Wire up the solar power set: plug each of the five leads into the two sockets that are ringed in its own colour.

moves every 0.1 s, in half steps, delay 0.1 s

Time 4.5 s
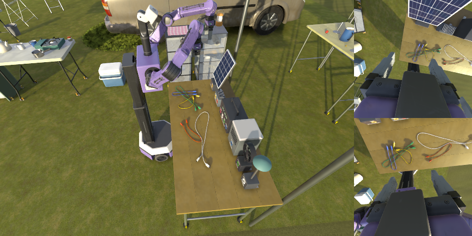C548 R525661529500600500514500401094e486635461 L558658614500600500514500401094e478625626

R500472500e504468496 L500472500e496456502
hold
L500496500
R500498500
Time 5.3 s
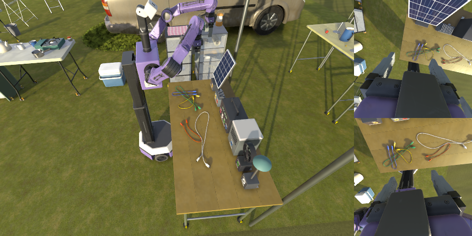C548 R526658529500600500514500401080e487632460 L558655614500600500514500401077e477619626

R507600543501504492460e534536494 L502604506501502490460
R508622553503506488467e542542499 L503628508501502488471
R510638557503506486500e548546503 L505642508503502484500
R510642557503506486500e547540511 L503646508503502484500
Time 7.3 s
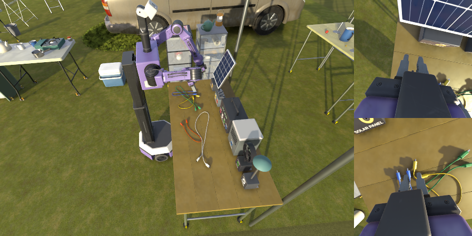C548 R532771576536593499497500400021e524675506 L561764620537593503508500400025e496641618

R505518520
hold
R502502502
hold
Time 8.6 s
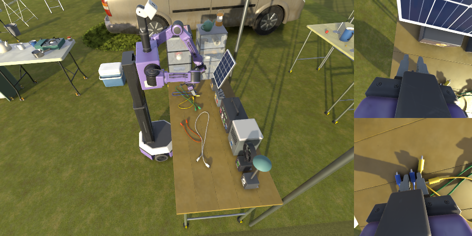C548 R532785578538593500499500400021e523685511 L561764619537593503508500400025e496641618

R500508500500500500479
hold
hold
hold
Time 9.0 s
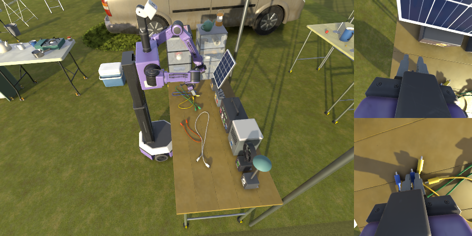C548 R532785578538592499499499400012e523685511 L561764619537593503508500400025e496641618

hold
hold
R502500500500500500500
hold
hold
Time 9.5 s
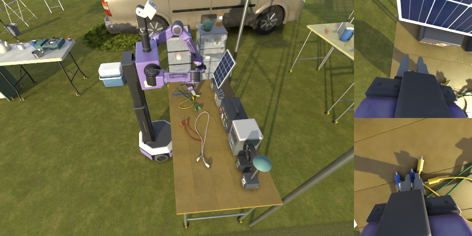C548 R532785578538592499499499400012e523685512 L561764619537593503508500400025e496641618

hold
R500500500500500500500
hold
hold
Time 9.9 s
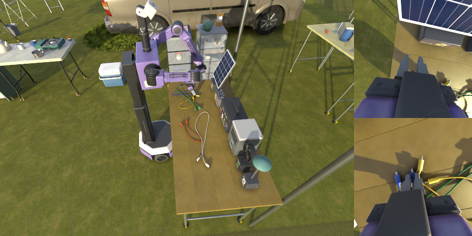C548 R532784578538592499499499400012e523684512 L561764619537593503508500400025e496641618

hold
hold
R500500500
hold
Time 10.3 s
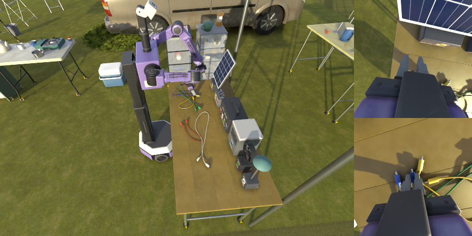C548 R532784578538592499499499400012e523684512 L561764619537593503508500400025e496641618

hold
hold
R500500500500500500510
R500500500500500500507
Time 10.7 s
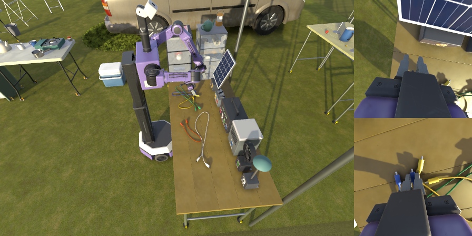C548 R532784578538592499499499400012e523684512 L561764619537593503508500400025e496641618

hold
hold
R500492502502498500500
R498474504502492502500
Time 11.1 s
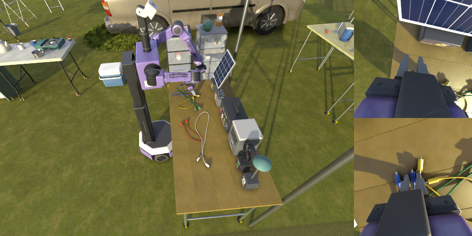C548 R532784578538592499499499400019e523684511 L561764619537593503508500400025e496641618

R496456506502478502500
R494444506500454504500e505460458
R485442507500434506500e504462446
R474446506497422508500e500464444
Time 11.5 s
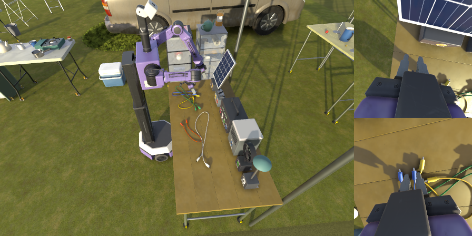C548 R532778579537593504511500401019e524680508 L561764620537593503508500400025e496641618

R457454507497418508500e497468452 L490500497498502502481
R445468506496418506500e498476464 L462508495494508506500
R437478508496418506500e498480470 L428510495487516509500
R431486507494418506500e499484482 L394510491481524515500
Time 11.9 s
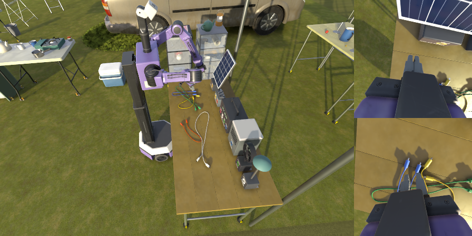C548 R525770580527595518556500417019e524674499 L559764619536593501506499400002e496641620

R427496505494418506500e499490488 L370514489477530518500
R428498503494416504500e498494496 L361510485475532520500
R428500501494416504500e498496504 L355508482476534522500
R426502501492418503500e501496508 L355506482476536524500
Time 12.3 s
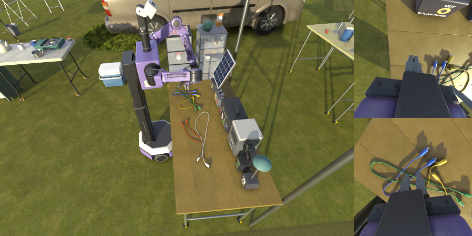C548 R512768581511596525592500460019e523672497 L536767617525595483489485402002e491637643

R426502499492418501500e501500520 L353506482478538527500
R426502499492418501500e503498522 L353510482478538527500
R426506499492418499500e502502528 L361518485482536527500
R426506497492418499500e502504532 L381526486484532525500
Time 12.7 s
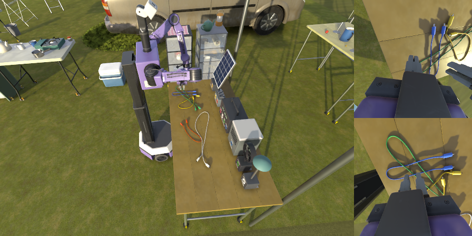C548 R499769581498597523600500508019e523671501 L511768614505594467471470409002e486640661

R426510495492416497500e501508538 L408528490489526519500
R430514491492416497500e501508540 L436528494493518514500
R434518492494422496500e499514544 L460522497495512510500
R446522492494432496500e499516540
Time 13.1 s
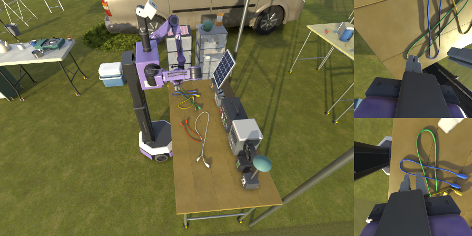C548 R488770580491598516586500550019e524673506 L496772612491592461463461416002e485646666

R458522495496446496500e498520536
R472518496498460498500
R482512497498474500500
L500500498
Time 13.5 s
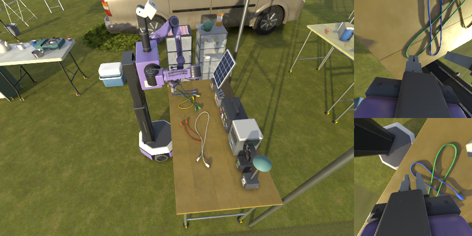C548 R480774579488599510563500578019e523675512 L494773612487591461461459417002e485648668

hold
hold
hold
R498526498500488498500 L493526487
R498552496498478496500 L488550477
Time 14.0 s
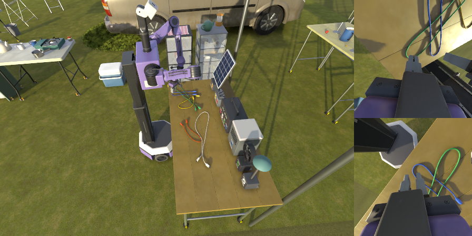C548 R479775579487599509558500581019e523676513 L494774612487591461462459417002e486649667

R498562496498480496500 L486560471
R502552498e497536512 L492550477
R500534500 L495534484
R500522500 L497522492
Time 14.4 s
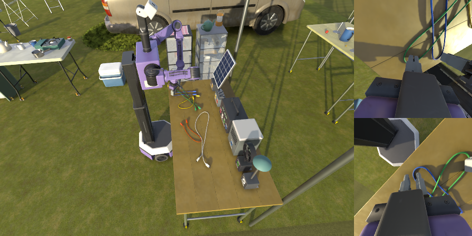C548 R478783578488599507550500587019e523681517 L492782608487591461462459417002e492655663

hold
L498504498
hold
R500502500500500500481
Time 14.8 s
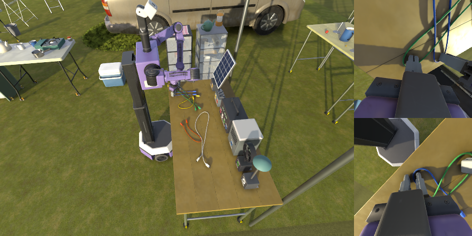C548 R478786578489599507550500587019e522684517 L491785607487591461462459417002e494658661

hold
hold
hold
hold
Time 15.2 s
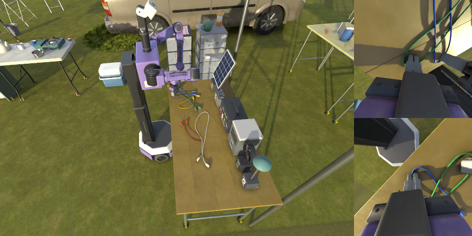C548 R478786578489599506550500587003e522683517 L491785606487591461462459417002e494658661

hold
R493482491
R485466479498502504500
R473454450493506514500e507472456
R467458422488512525500
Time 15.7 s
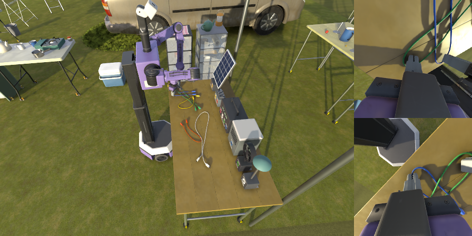C548 R478784577488599507550500586003e523681516 L491785607487591461462459417001e494658661

R473464400486516533500
R481472392486518535500e500486386
R493476391488520533500
R499480392490520531500
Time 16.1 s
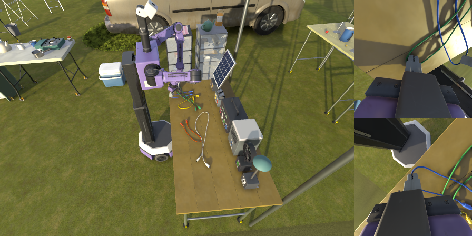C548 R473777562473596501556515581003e524677501 L491785607487591461462459417002e494658661

R505480390490520527500
R507482390490518523500e457482371
R509482390493518518500e443482372
R511484391493516514500e430484373
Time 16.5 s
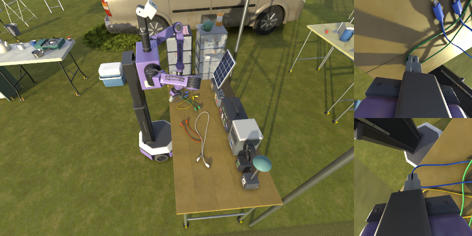C548 R474773541456590501562530572003e516674472 L491785607487591461462459417001e494658661

R513486391495516510500
R513486391495516508500
R515488391496514504500
R515488393496514500500e367506393
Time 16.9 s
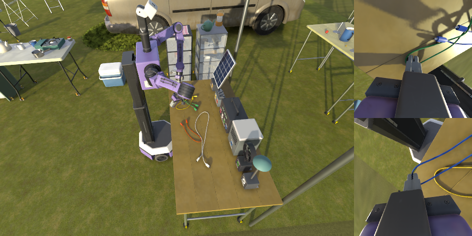C548 R476770524451587503567535566003e505671456 L491785607487591461462459417001e494658661

R515490403496512496500
R512492415498510496500
R513494425498506494500e324590438
R513494425498506494500e304620463
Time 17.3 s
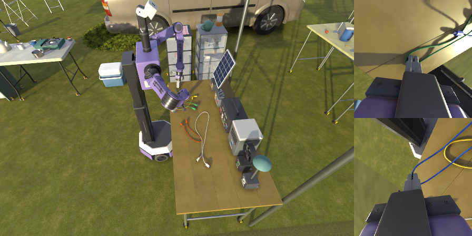C548 R479768507453588507573535559003e480675437 L491785606487591461462459417001e494658661

R514494419497508490500e306612491
R512494415495510490500e341574509
R511496421495508492500e387542516
R508496442e433518511
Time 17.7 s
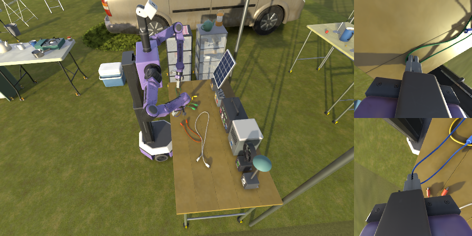C548 R481767494458590510577530556003e447693433 L491785606487591461462459417002e494658661

R506498468496502498500e470506506
R503500486e490500501
Re498500500
hold
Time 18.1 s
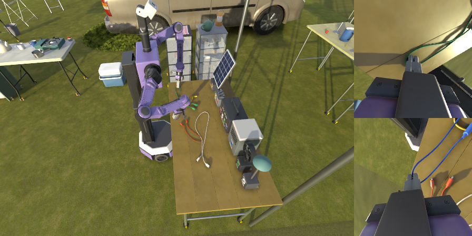C548 R482767487460591509579530554003e438696435 L491785607487591461462459417001e494658661

hold
R498500496
R492496477500498496500
R481492451500496494500
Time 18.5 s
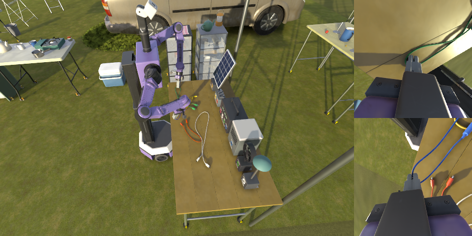C548 R482767487460591509579530554003e436696435 L491785607487591461462459417002e494658661

R471488420501494490500
R465488395501492490500
R470494382501492488500e394490549
R480504374501492488500e425476535
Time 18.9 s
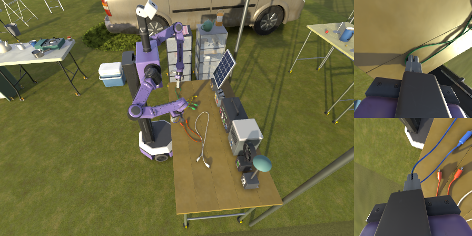C548 R478765473465593509579524557003e417697443 L491785607487591461462459417002e494658661

R495514371501490488500e457460513
R505522372501490486500e486456499
R515528373501490486500e505462488
R522530375501492484500e513484489
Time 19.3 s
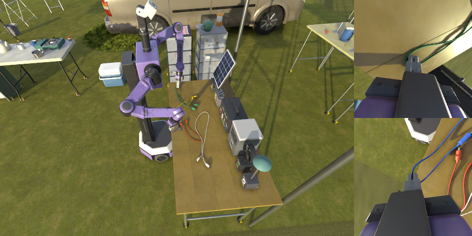C548 R477767451472596509577517561003e412690444 L491785607487591461462459417002e494658661

R530532378501492484500e521510489
R538532380503492484500e529530490
R544534383503492486500e539538487
R548536385503492486500e549538483
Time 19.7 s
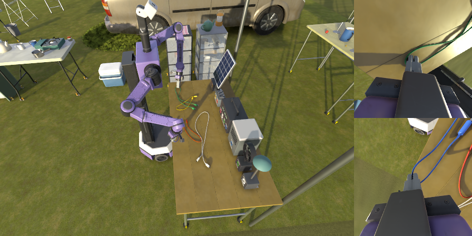C548 R481772432479597509576510565003e415691443 L491785607487591461462459417002e494658661

R550538387503492486500e557536482
R551540391501492484500e563532482
R544538411501494488500e561526484
R533536432e553520488
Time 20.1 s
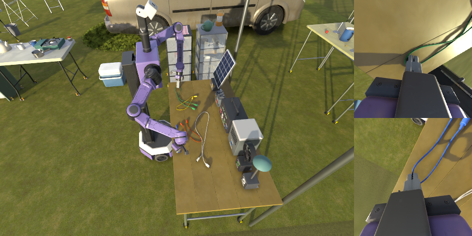C548 R490780410487599511573502569003e427698439 L491785607487591461462459417002e494658661

R521530457498498496500
R514522473
R509512487
hold
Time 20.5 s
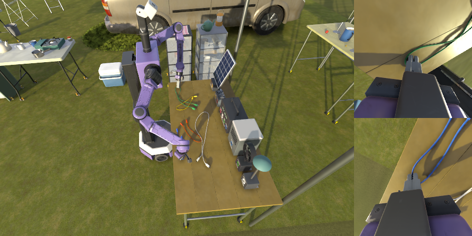C548 R494784403489599511572500570003e432700438 L491785606487591461462459417002e494658661

hold
hold
hold
hold
R500500500500500500516
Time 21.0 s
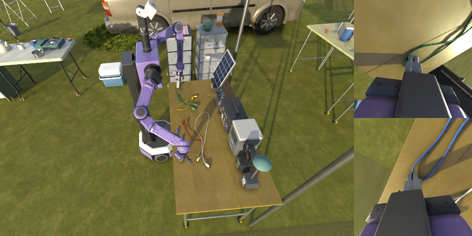C548 R494785402489599510572500570003e433700437 L491785607487591461462459417002e494658661

hold
hold
hold
R500484502502502500506
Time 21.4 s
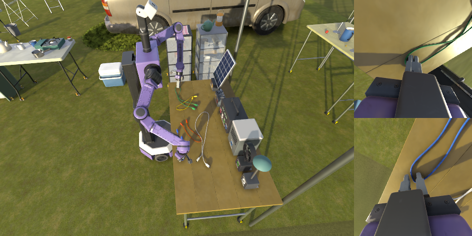C548 R494785402489599510572500570019e433700437 L491785607487591461462459417002e494658661

R500456504502506500500
R501428522506514502500
R502414554510528507500
R506424591513538511500e474470500
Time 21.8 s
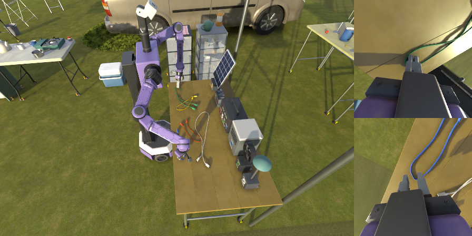C548 R495775406489598514577499564025e430696437 L491785606487591461462459417002e494658661

R510448621515544511500e472478504
R510476641517546511500e474484506
R510496649519548509500e476488506
R508510641519546509500e484494505
